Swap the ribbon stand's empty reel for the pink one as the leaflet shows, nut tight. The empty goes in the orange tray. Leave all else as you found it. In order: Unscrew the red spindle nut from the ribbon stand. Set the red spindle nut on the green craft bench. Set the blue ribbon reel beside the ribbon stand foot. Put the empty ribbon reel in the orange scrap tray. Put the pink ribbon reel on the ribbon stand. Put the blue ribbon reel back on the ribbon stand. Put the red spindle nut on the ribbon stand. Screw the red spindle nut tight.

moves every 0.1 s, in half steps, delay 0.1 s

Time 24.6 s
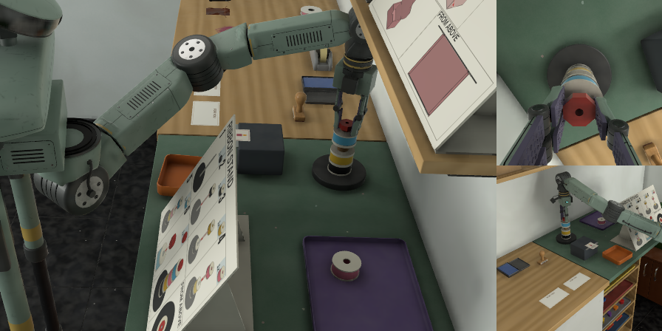C536 R566686555500600500406500534032e480650552

R502500501500388500500
R502500501500390500500
R502500501500388500500
R500500500500386500500
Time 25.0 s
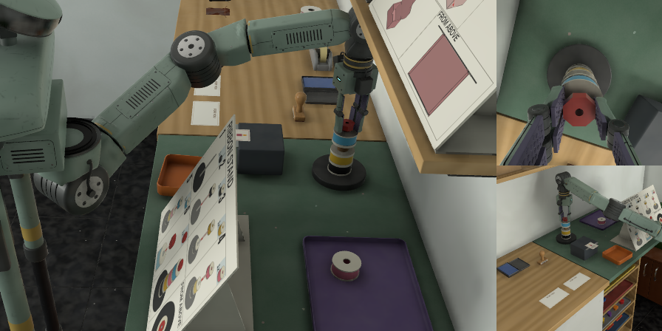C536 R566686555500600500412500452032e479648551

R500500500500396500500
R500500500500434500500
hold
hold
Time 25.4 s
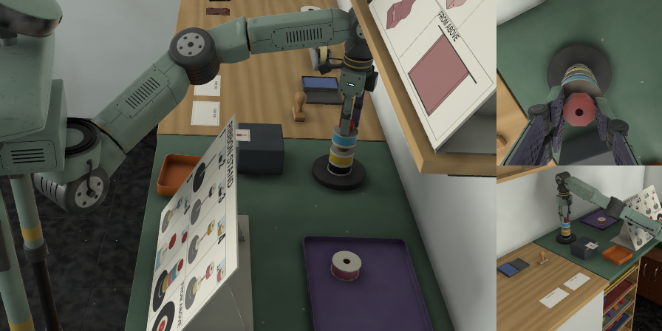C536 R566686555500600500464500407032e478646550

hold
R500500500500500500513
hold
hold
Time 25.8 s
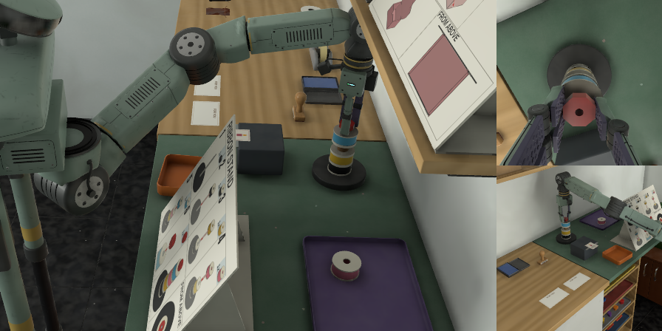C536 R566686555500600500466500406034e478646550

hold
hold
hold
R500500500500526500500
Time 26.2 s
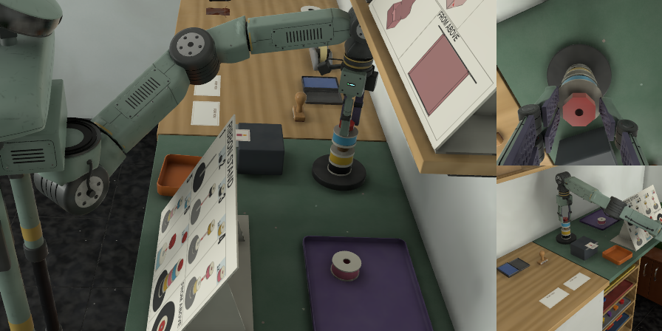C536 R566686555500600500466500406045e478646550

R500500500500570500500
R500500500500602500500
R500500500500612500500
R500500500500614500500
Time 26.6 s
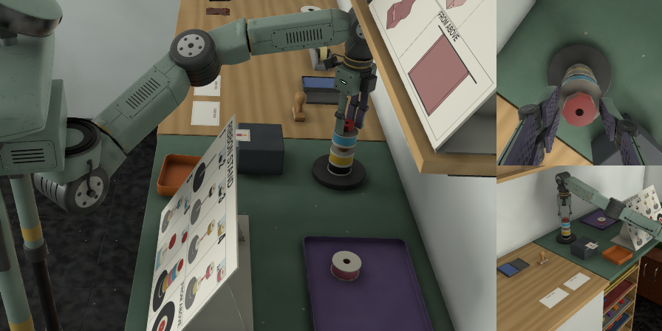C536 R566686555500600500421500438045e479647551

R499500502500614500500
R500500500500614500500
R500500500501612498500
R500500500501614498500
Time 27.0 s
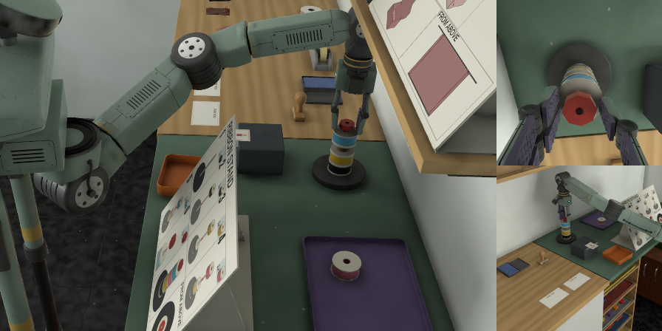C536 R566686555500600500402500520045e479649552

R500500500500612500500
R500500500502614501500
R500500500502614501500
R500500500500614500500
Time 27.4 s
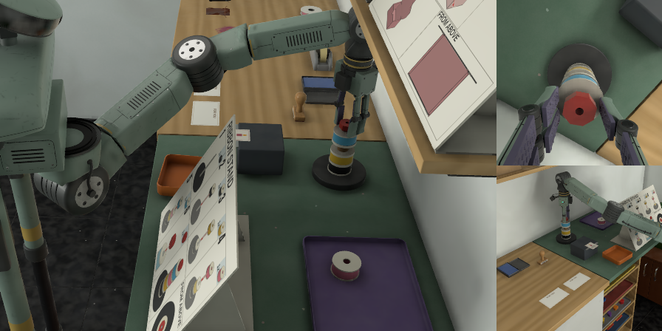C536 R566686555500600500450500587045e480651553

R500500500500616500500
R500500500500612500500
R500500500500612500500
R502502501500616500500
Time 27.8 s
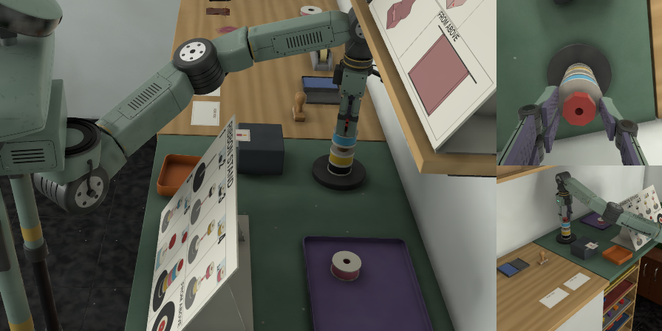C536 R566686555500600500532500595045e480653553

R500502500500616500500
R500500500500614500500
R500498500500614500500
R501500498500612500500
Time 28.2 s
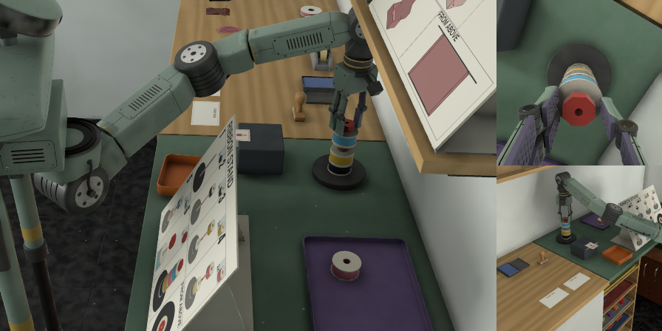C536 R566686556500600500593500536045e481655554

R501502498500614500500
R500500500500590500460
R500500500500544500460
R500500500500510500460
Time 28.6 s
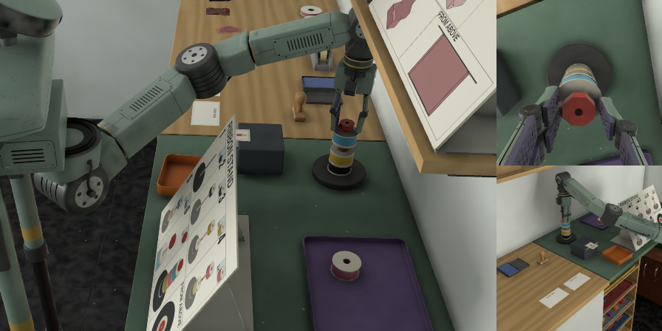C536 R566686556500600500594500467041e482656554

R500500500500500500462
hold
hold
hold
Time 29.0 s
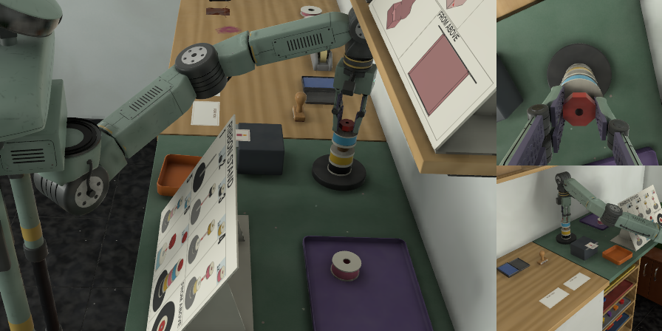C536 R566686556500600500594500466032e482656554

hold
R500500500500474500500
R500500500500428500500
R500500500500398500500
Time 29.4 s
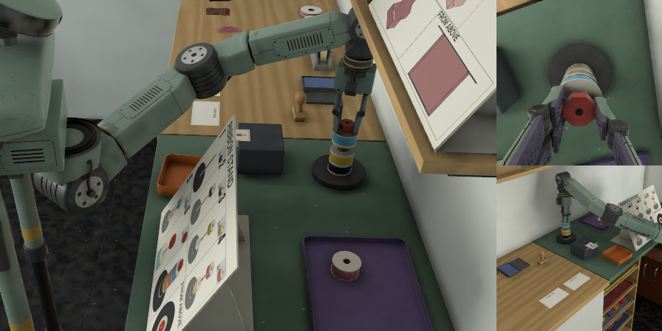C536 R566686556500600500598500479032e482656554

R500500500500386500500
R502500501500386500500
R502500501500388500500
R502500501500388500500
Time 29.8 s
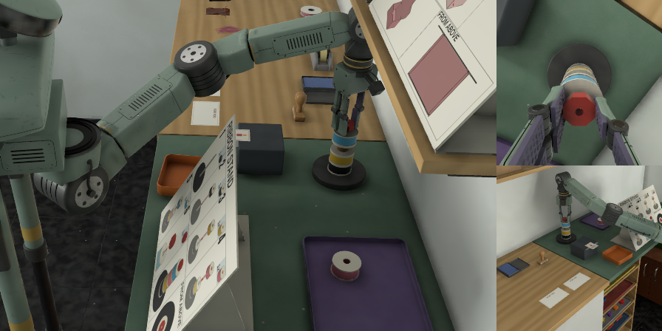C536 R566686555500600500580500560032e481655554

R502500501500388500500
R502500501500386500500
R502500501500386500500
R502500501500386500500
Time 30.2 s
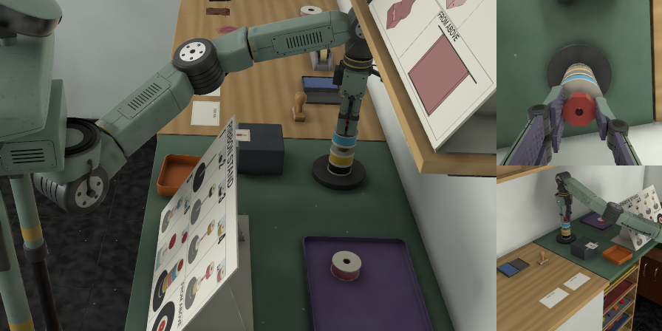C536 R566686555500600500509500600032e480653553

R502500501500384500500
R502500501500388500500
R502500501500388500500
R502500501500386500500
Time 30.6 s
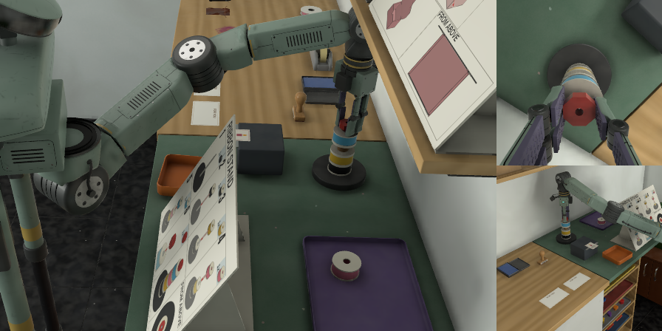C536 R566686555500600500430500571032e480652552

R502500501500386500500
R502500501500386500500
R502500501500386500500
R502500501500386500500
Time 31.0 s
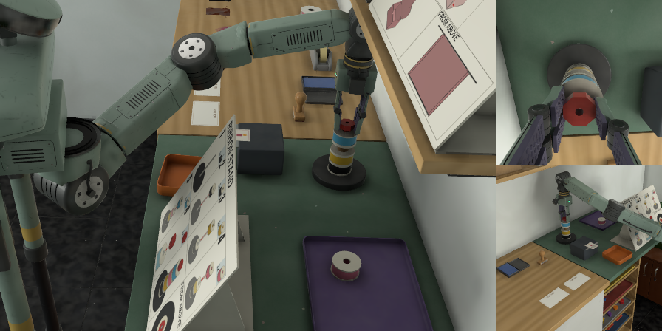C536 R566686555500600500400500494032e480650552

R502500501500386500500
R500500500500388500500
R500500500500386500500
R500500500500410500500
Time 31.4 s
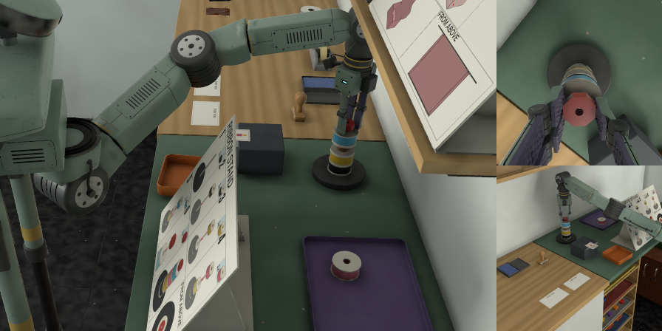C536 R566686555500600500440500420032e479648551

R500500500500458500500
hold
hold
R500500500500500500513
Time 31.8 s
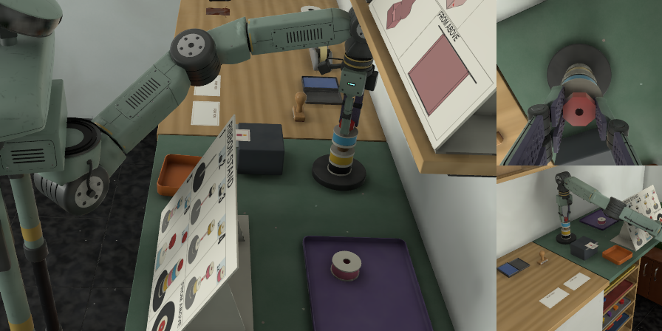C536 R566686555500600500466500406032e479647550

hold
hold
hold
R500500500500508500500
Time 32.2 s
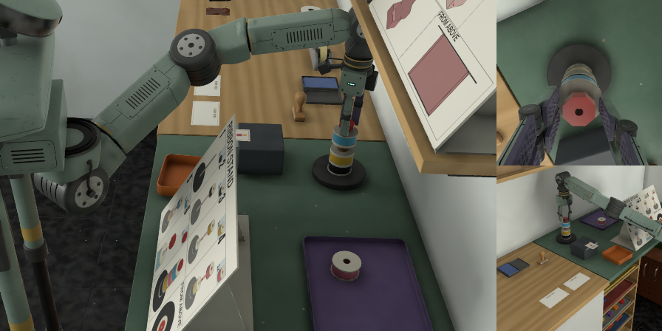C536 R566686555500600500466500406045e479647550

R500500500500548500500
R500500500500590500500
R500500500500610500500
R500500500500612500500
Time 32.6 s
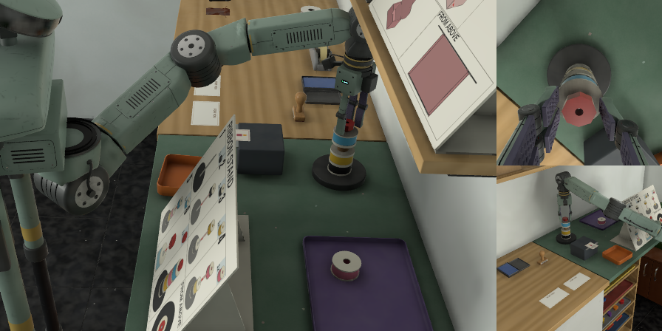C536 R566685555500600500428500430045e479647551

R500500500500616500500
R502500501500614500500
R500502500500614500500
R500500500500612500500
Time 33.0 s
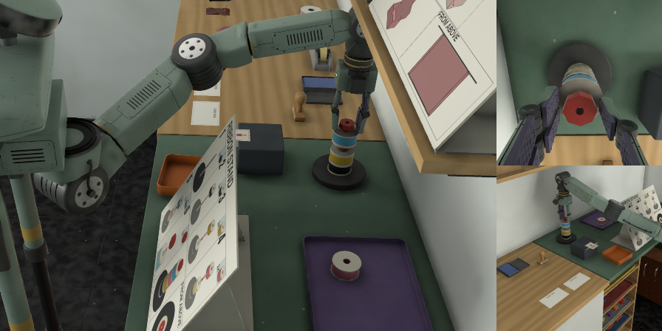C536 R566685556500600500400500509045e480650551

R500500500500614500500
R500500500500612500500
R500500500500612500500
R500500500500614500500
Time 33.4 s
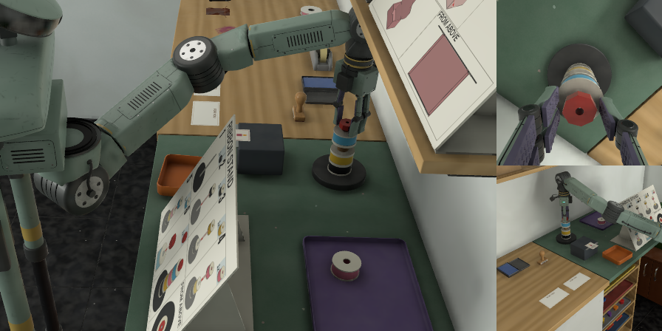C536 R566685556500600500442500581045e480652552

R500500500500612500500
R500500500500614500500
R500500500500616500500
R500500500500614500500
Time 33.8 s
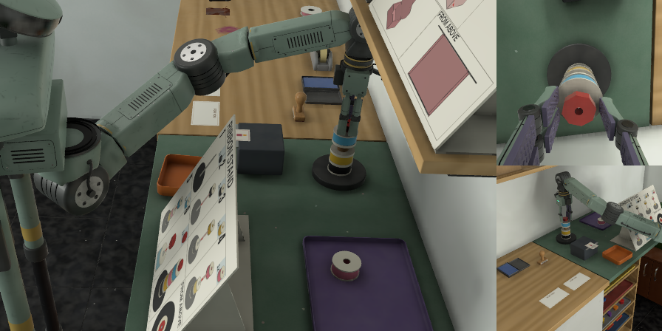C536 R566685556500600500523500597045e481653553

R500500500500612500500
R500500500500614500500
R500500500500614500500
R501500498500614500500
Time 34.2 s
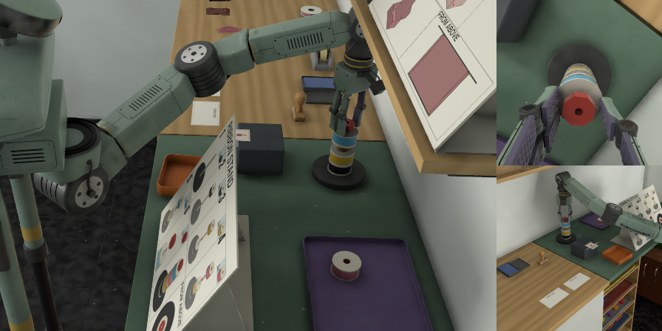C536 R566685556500600500589500546045e481655553

R501502498500614500500
R500502500500606500460
R499500502500566500460
R500498500500522500460
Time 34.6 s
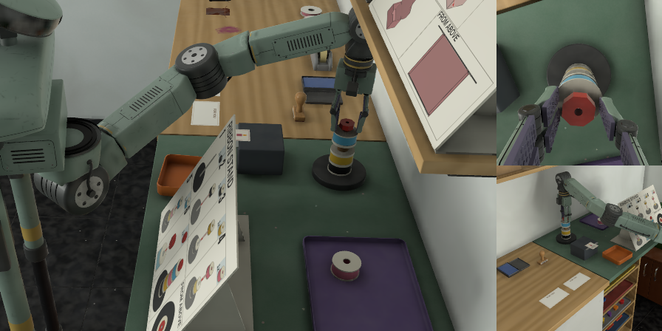C536 R566686555500600500595500470043e482656554

R500500500500504500460
hold
hold
R500500500500492500500
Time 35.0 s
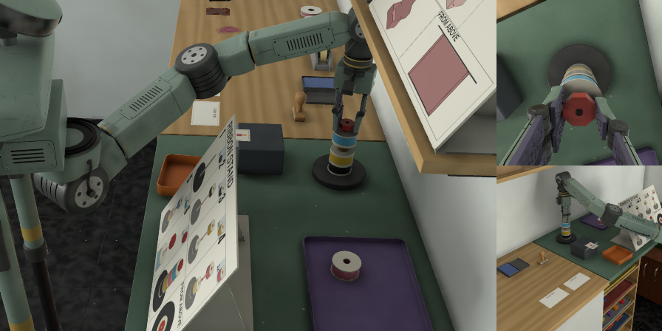C536 R566685556500600500594500465033e482656554

R500500500500452500500
R500500500500410500500
R501500498500390500500
R501500498500388500500
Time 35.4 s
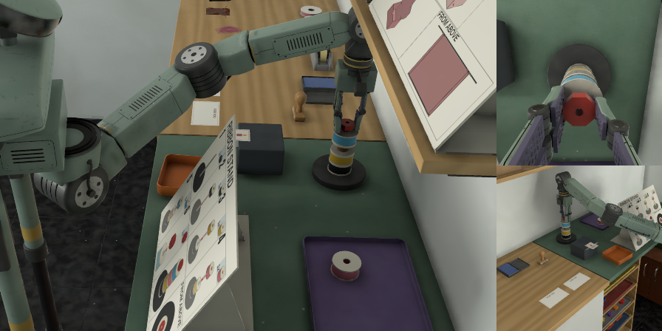C536 R566685556500600500599500510032e481656554

R501500498500386500500
R502498501500388500500
R502498501498388499500
R503498499500388500500
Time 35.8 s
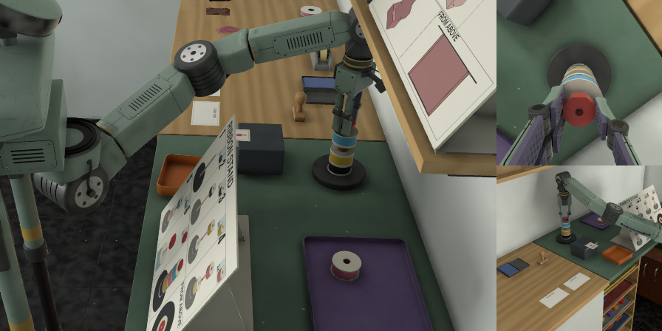C536 R566685556500600500557500582032e481654553

R503498499500388500500
R502498501498384499500
R502498501500388500500
R502498501500386500500
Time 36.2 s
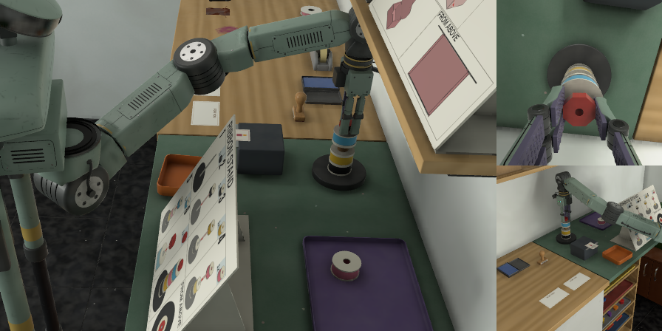C536 R566685555499600500475500597032e481653553

R502498501501386498500
R502498501501388498500
R502498501500388500500
R502498501500386500500
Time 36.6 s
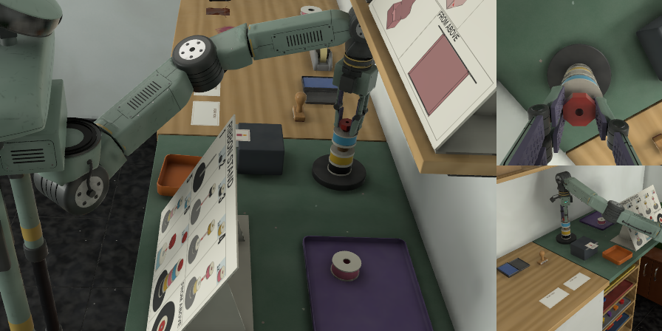C536 R566685555500600500411500545032e480651552

R502498501501386498500e494482493
R502498501500386500500
R502496501500386500500
R502496501501384498500
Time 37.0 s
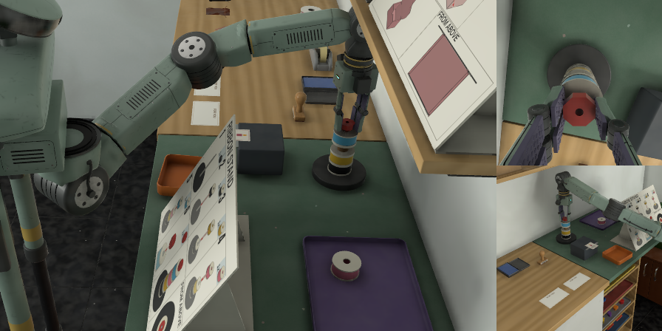C536 R566685555500600500407500463032e479649551

R500496500500384500500
R500498500500396500500
R500500500500432500500
hold
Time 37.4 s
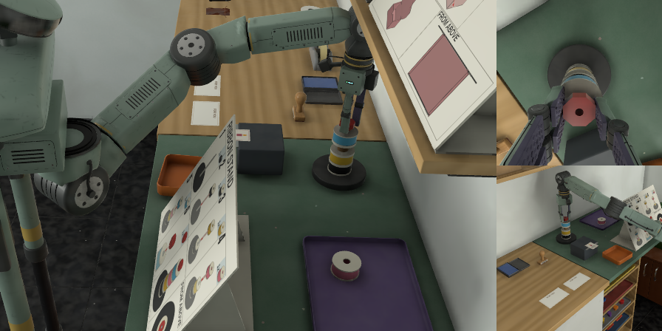C536 R566685555500600500462500408032e479646550

hold
R499500502500500500500
hold
R500502500
hold
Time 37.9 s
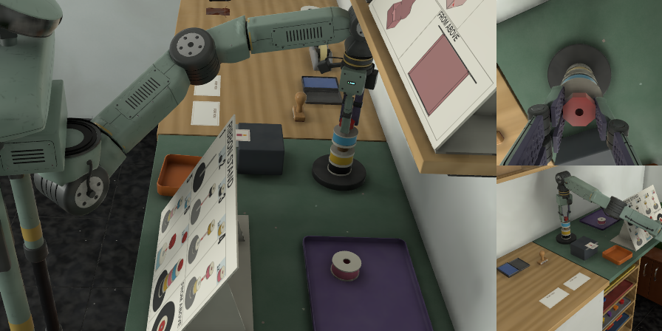C536 R566685555500600500466500406032e479646550

R500502500
hold
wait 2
R500500500500500500513
hold
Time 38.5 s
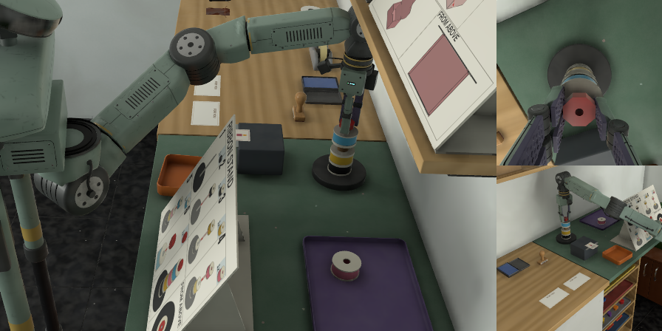C536 R566685555500600500466500406032e478646550

hold
hold
hold
hold
R500500500500524500500
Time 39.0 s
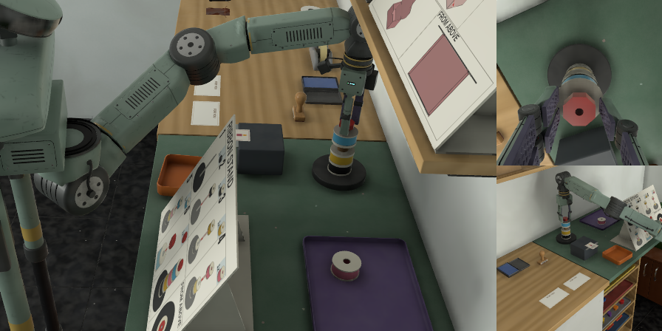C536 R566685555500600500466500406045e478646550

R500500500500566500500
R500500500500594500500
R500500500500600500500
R500500500500604500500
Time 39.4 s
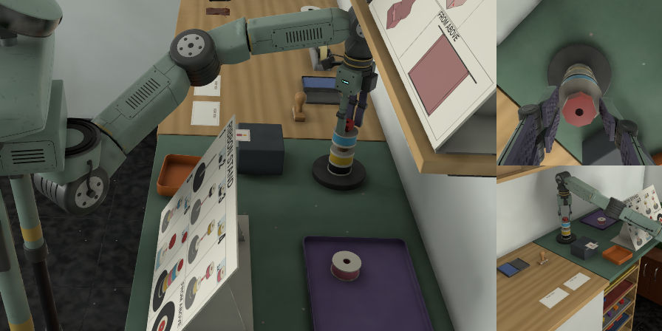C536 R566685555500600500430500428045e479647550

R500500500502606501500
R500500500500604500500
R500500500500604500500
R500500500500604500500
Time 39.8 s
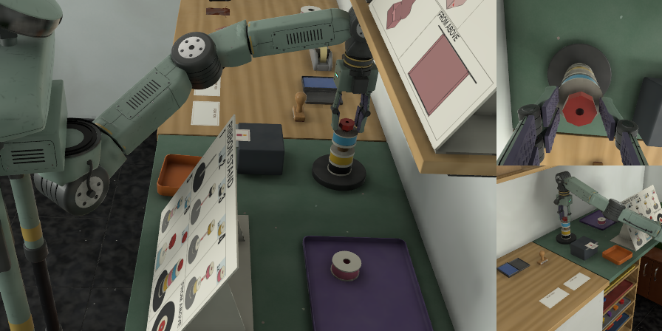C536 R566685555500600500400500498045e480649551

R500500500500604500500
R500500500500602500500
R500500500501604498500
R500500500500582500460
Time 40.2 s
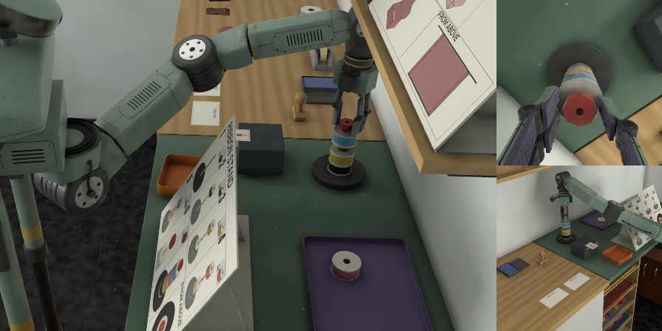C536 R566685555500600500428500569045e480651552

R500500500500540500460
R500502500500510500460
R500502500500500500460
R500500500500498500465
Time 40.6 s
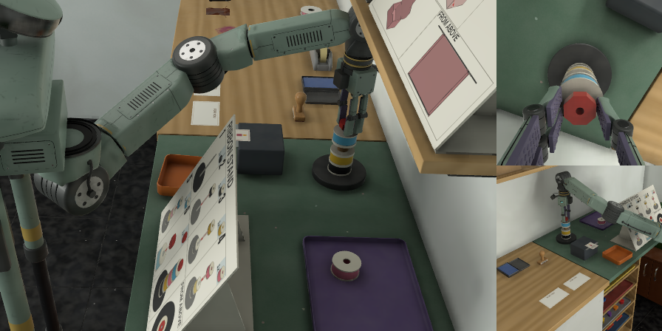C536 R566685555500600500459500591035e480652552

hold
hold
hold
R500500500500476500500
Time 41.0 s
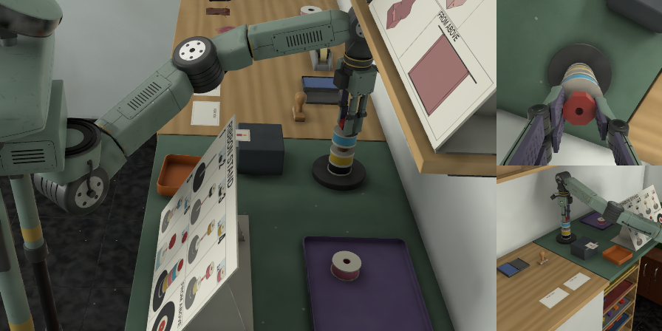C536 R566685555500600500458500591032e480652552

R500500500500436500500
R500498500500408500500
R500498500500398500500
R500498500500396500500
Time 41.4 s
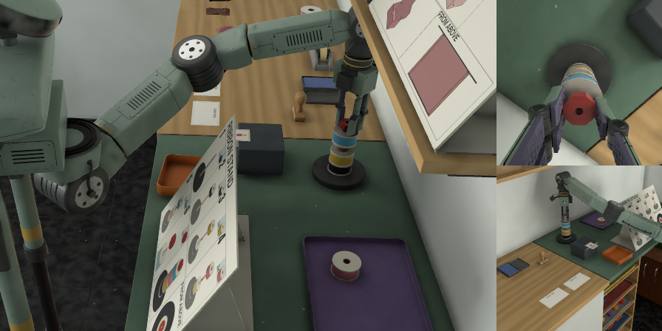C536 R566685555500600500425500566032e480651552

R500500500500396500500
R500500500500394500500
R500500500500394500500
R500498500500396500500
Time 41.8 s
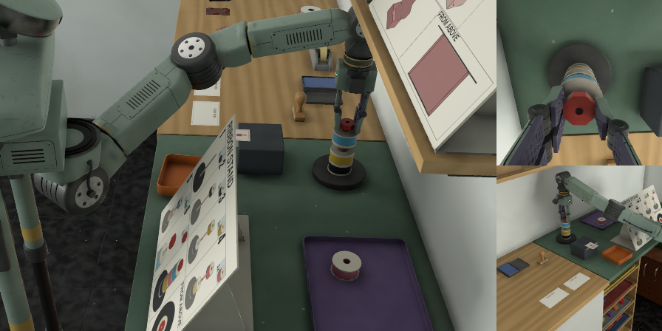C536 R566685555500600500400500493032e479649551

R500498500500396500500
R500498500500398500500
R501498498498398499500
R500498500500420500500
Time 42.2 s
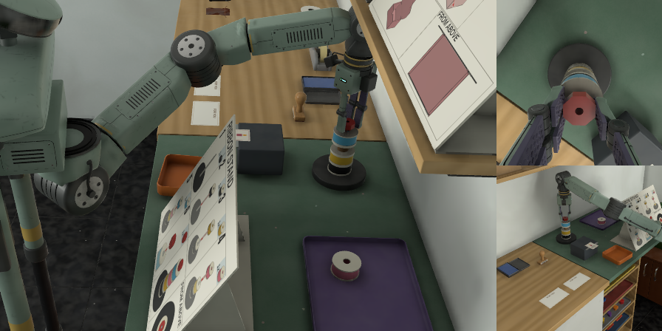C536 R566685555500600500434500425032e479647550

R502500501500460500500
R500500500500490500500
R500500500
hold
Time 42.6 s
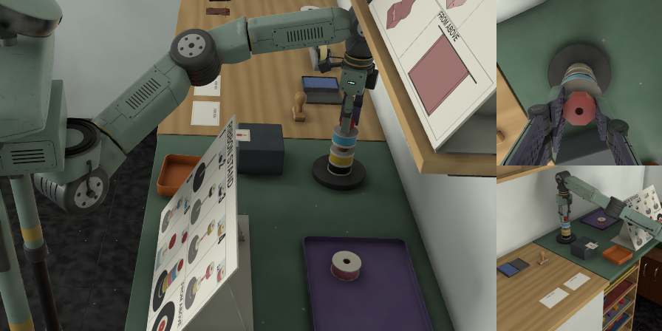C536 R566685555500600500466500406032e479646549

hold
R500502500
R500504500
hold
hold
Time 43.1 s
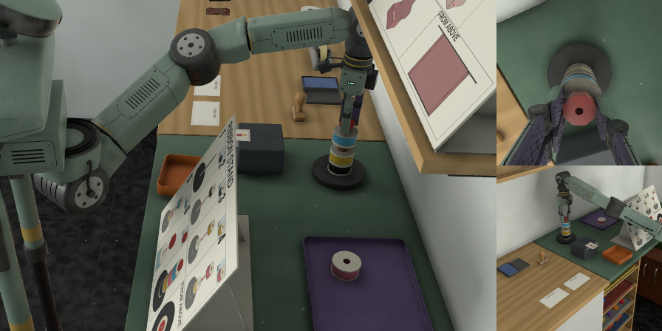C536 R566685555500600500466500406032e479646550

hold
R500500500500500500513
hold
hold
hold
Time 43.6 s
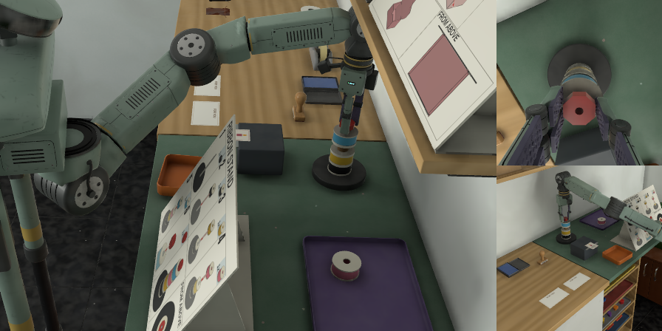C536 R566685555500600500465500406039e479646550

hold
hold
R500500500500524500500
R500500500500564500500
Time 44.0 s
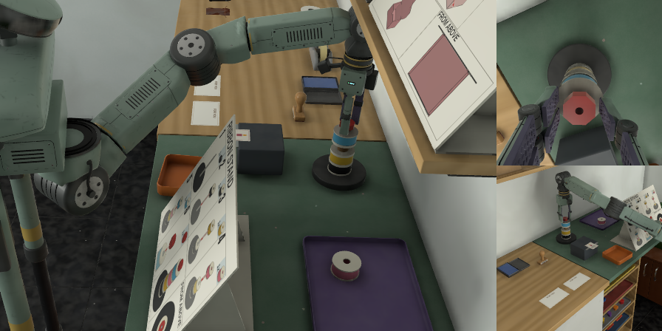C536 R566685555500600500463500407045e479646550

R500500500500594500500
R500500500500604500500
R500500500500604500500
R500500500500604500500
